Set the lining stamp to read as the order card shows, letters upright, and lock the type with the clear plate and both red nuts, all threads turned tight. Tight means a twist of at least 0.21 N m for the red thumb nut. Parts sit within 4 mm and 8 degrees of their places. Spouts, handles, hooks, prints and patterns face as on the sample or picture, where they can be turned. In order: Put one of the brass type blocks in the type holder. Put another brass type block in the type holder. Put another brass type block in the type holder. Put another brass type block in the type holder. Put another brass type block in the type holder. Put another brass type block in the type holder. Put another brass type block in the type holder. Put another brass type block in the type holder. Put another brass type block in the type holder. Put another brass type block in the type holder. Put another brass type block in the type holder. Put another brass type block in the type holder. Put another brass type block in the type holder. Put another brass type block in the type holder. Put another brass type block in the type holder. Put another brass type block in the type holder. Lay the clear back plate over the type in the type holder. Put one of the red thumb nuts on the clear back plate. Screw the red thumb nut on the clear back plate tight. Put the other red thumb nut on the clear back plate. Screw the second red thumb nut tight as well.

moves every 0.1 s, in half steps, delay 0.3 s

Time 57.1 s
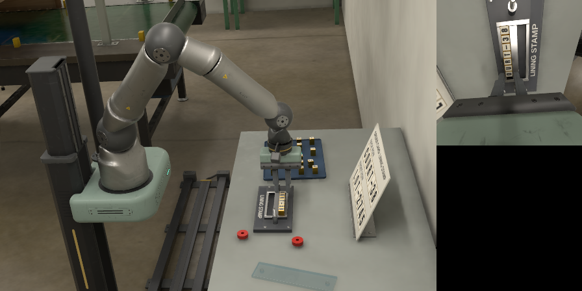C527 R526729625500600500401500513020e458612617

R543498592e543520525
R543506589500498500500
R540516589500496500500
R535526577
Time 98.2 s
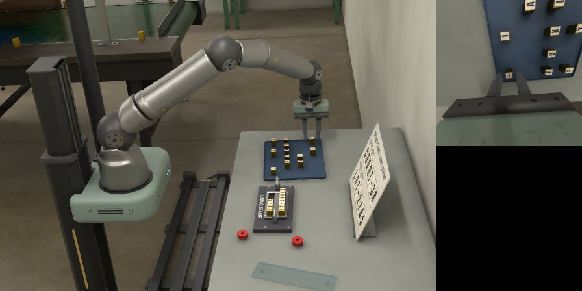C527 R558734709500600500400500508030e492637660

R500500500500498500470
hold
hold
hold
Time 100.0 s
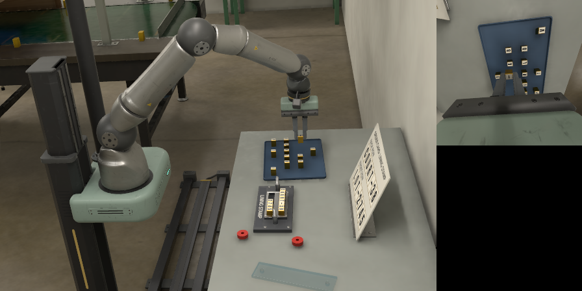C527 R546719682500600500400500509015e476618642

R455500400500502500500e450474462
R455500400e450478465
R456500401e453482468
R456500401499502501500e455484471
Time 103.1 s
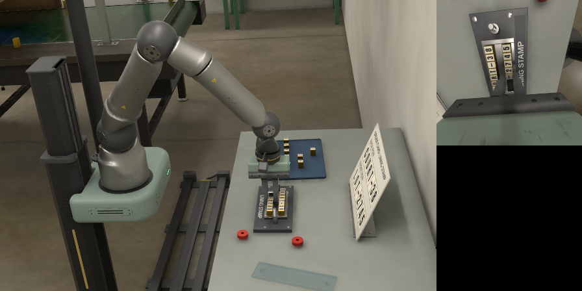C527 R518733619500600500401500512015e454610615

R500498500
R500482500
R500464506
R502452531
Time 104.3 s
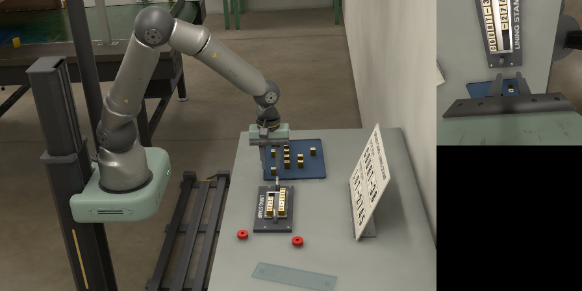C527 R520721646500600500401500511030e452604627

R511502608500498500500
R510512606
R511520602501496499500
R509532577e545528529
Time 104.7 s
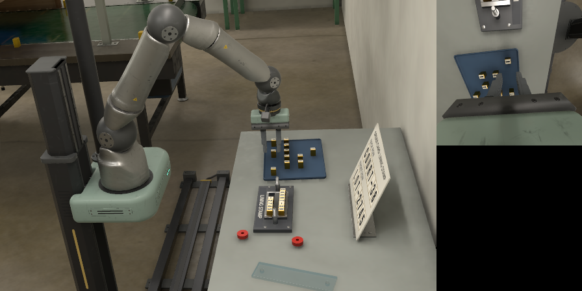C527 R523721671500600499400500510030e459606636

R506540550
R504532524
R500518508
R500508500
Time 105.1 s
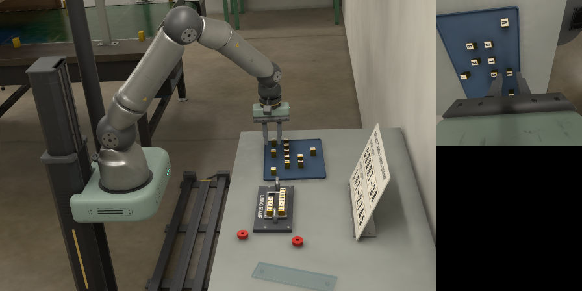C527 R524725689500600500400500508030e468611645

hold
hold
R499500499
R499502499
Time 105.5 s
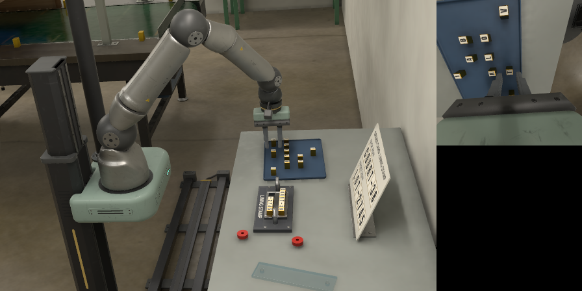C527 R525730692500600500400501508030e472613647

R500514500
R500524500
R500524500
R500516500
hold
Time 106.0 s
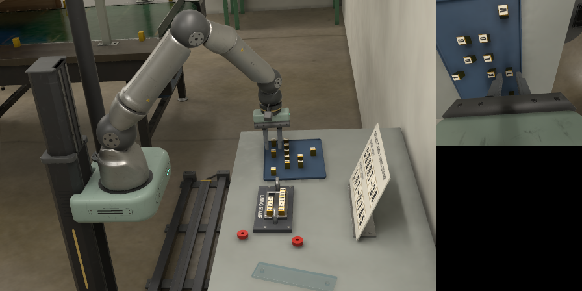C527 R525732692500600500400500508030e473614648

hold
R500500500500500500470
hold
hold
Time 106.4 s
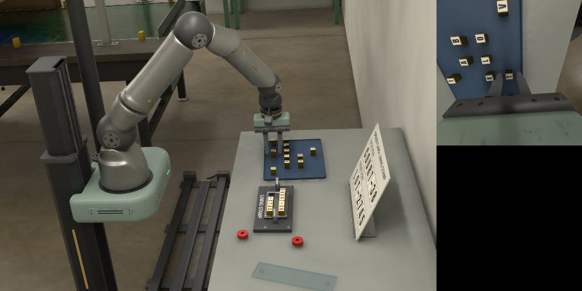C527 R525735692500600500400500508030e474615648

hold
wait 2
R500482500
R499462496
R496442476
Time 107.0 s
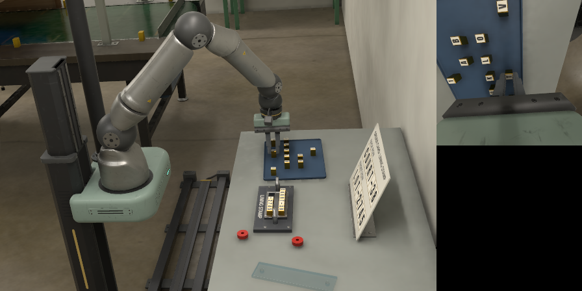C527 R525735692500600500400500508015e474615648

R497432453501502501500e453466465
R493444426e450470456
R491466406499502501500e452474458
R489484398e459480459
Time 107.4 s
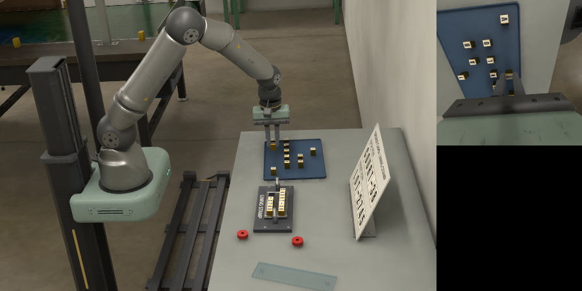C527 R524726689501600500400501508015e469611647

R490494394500502500500
R490500394
R490500394500502500500
R490500394499504501500
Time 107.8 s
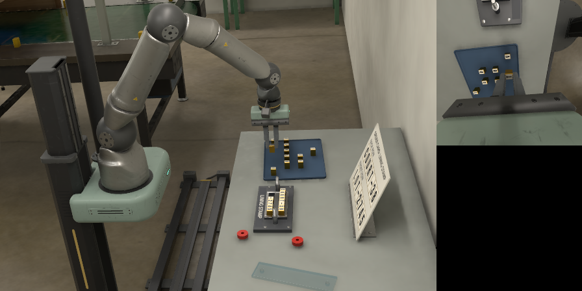C527 R523719671500600500400500509015e459605637

R490500394e476500463
R489504395500502500500e478502457
R490510399e484504460
R492524425e499510467
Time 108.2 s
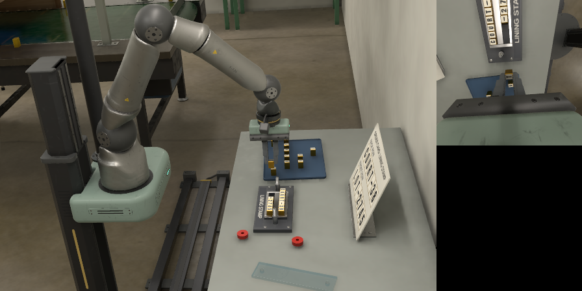C527 R520719644500600500401500511015e452603630

R496536455e511516476
R498530477e512514486
R500518494e510508493
R500508500e506502497
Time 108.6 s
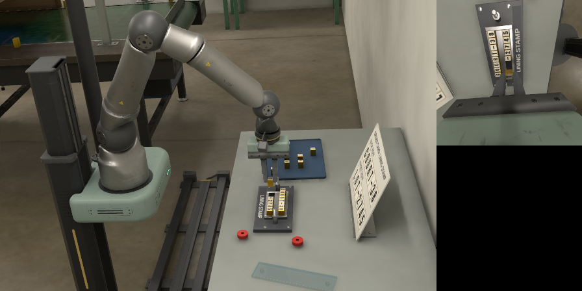C527 R518723625500600501401500512015e449605621

hold
hold
R500512500
R500524500500502500500
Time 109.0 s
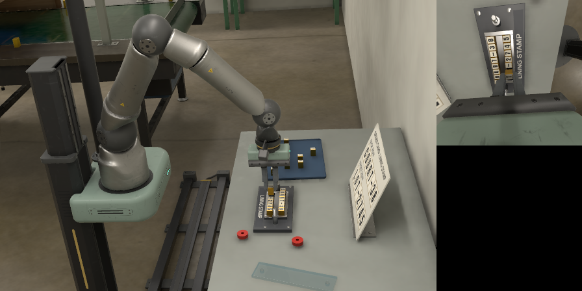C527 R518726623500600500401500512015e451607618

R500526500
R499524501
R500518500
R499514499
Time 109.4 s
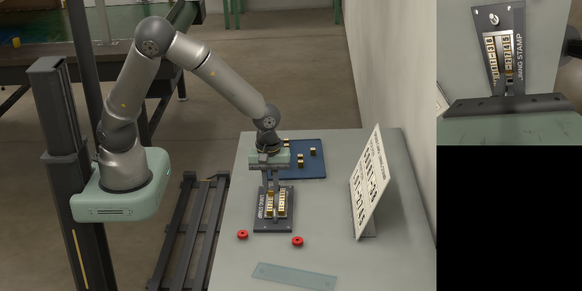C527 R518730623500600500401500513015e453608618

R499508499
hold
hold
R500500500
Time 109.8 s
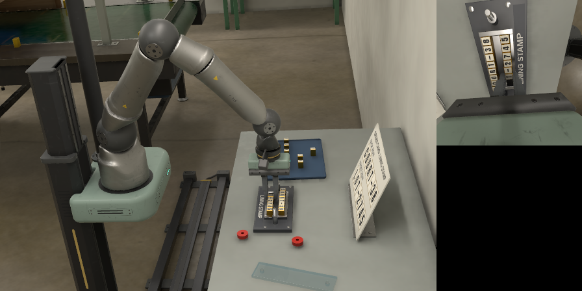C527 R518733623500600500401500513015e455610617

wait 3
R500500500500500500510
R500500500500500500505
hold
hold
R500496500
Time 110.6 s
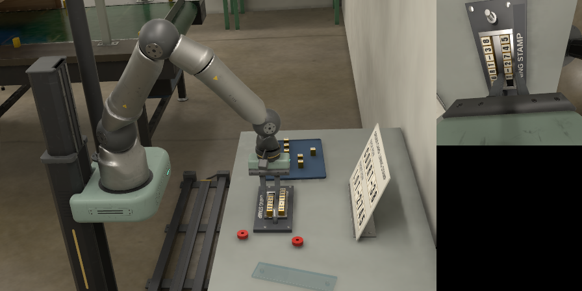C527 R518733623500600500401500513025e455610617

R501482499
R504466507
R509452527
R517450550500498500510
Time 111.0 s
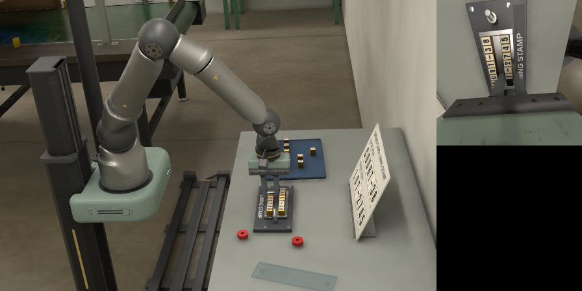C527 R518733623500600500401500513020e455609617

R522464573500496500500
R529480588e520500530
R531490594500498500500e530508526
R529498594500498500500e536512529
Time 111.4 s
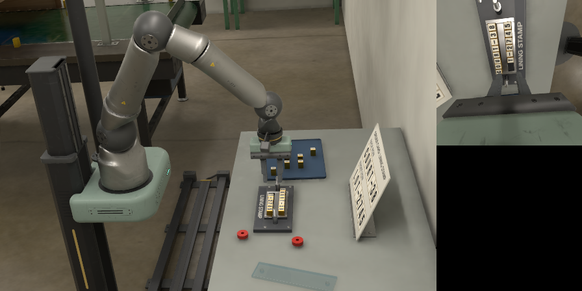C527 R520724629500600500401500512030e452606622

R529502594500496500500e539514532
R530508593e544518532
R529518591500498500500e547524532
R526528580
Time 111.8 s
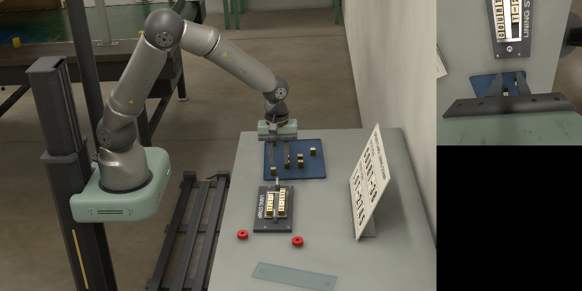C527 R527721652500600500400500510030e458607629

R517534553
R509534527501498499500
R504524510
R501514501
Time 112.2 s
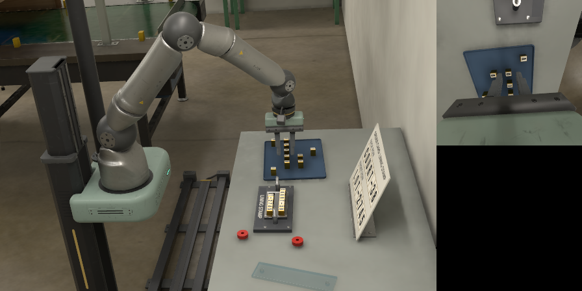C527 R533725669500600499400500509030e468612636

hold
hold
R500500500
hold
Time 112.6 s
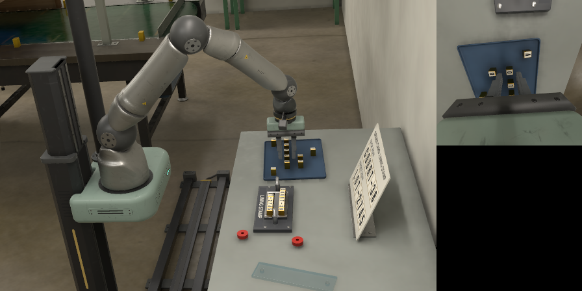C527 R534730672500600500400500508030e472615638

R500506500
R499518501
R499526501
R500520500
R500512500
hold
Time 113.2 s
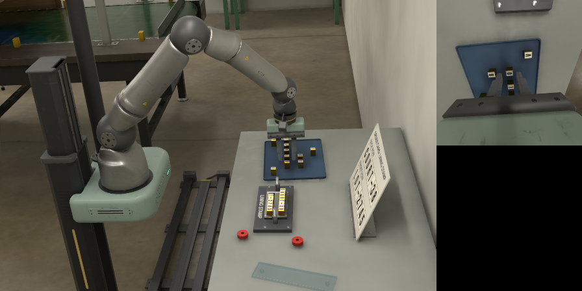C527 R534732672500600500400500508030e473616638

hold
R501500499500500500470
hold
hold
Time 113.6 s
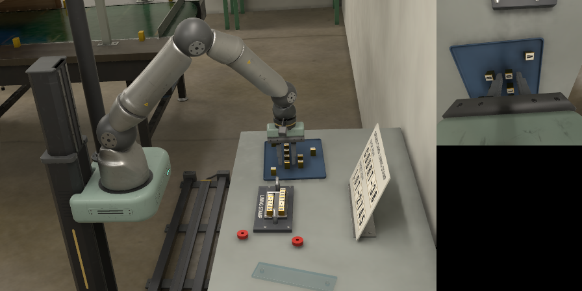C527 R534735673500600500400500508030e475617639

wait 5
R499500499
hold
hold
hold
R500482500
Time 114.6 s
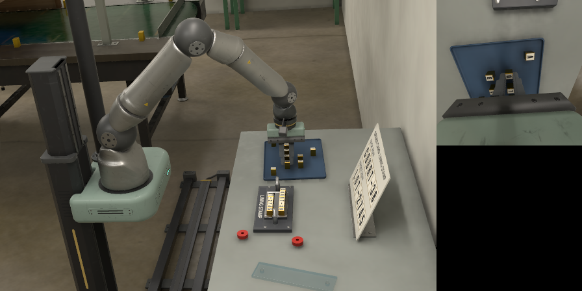C527 R534735673500600500400500508015e475617638

R499462496
R491440476500502500500e461470482
R483430453e446462472
R475444424500502500500e440464469
R468468406500504500500e444470467
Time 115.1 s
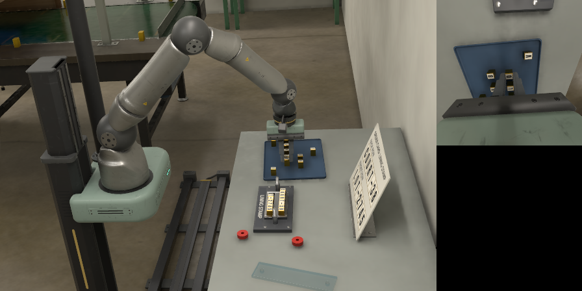C527 R534731672500600500400500508015e472615638

R466486397e451478466
R465496396499502501500e457484466
R465504396499504501500
R466508400
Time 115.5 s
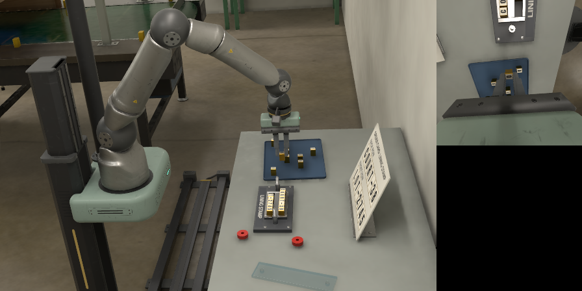C527 R528719656501600500400501510015e460607631

R474522423500502500500
R483536450
R494532476
R497520491
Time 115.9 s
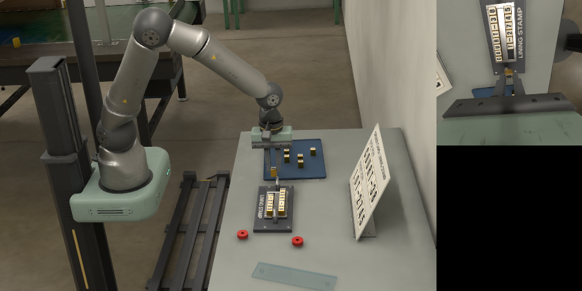C527 R521719636500600500401500512015e451604624

hold
hold
hold
R501512501
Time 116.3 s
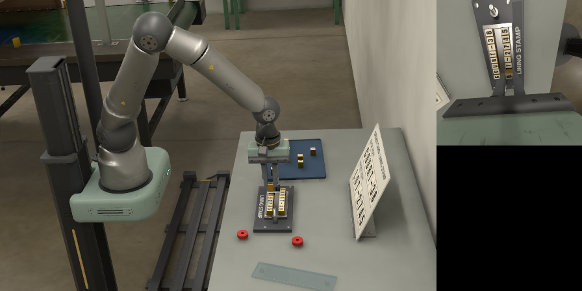C527 R518726626500600500401500512015e452606621

R501526501
R500528500
R500522500
R499518499
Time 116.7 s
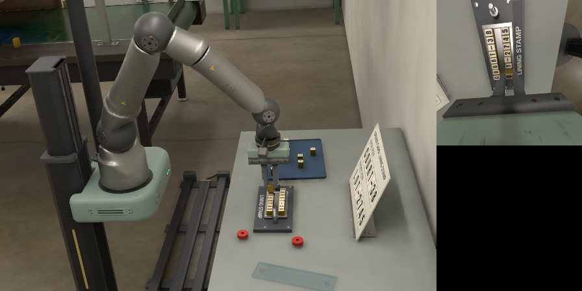C527 R518727626500600500401500512015e453606621

R500512497
R500506500
hold
hold
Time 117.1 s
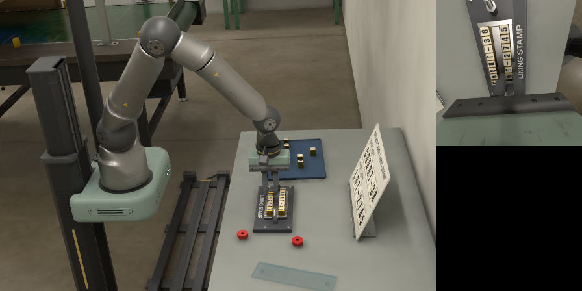C527 R518733626500600500401500512015e456609620

R500500500
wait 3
R500500500500500500510
R500500500500500500505
hold
hold
